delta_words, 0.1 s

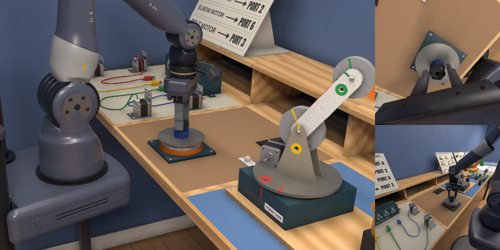R 0 498 1248, 0 100 0, -25 0 -97, 43. Camera 573, 1 38 93, 100 -3 0

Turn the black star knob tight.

R right 0 tipaway 0 close 17
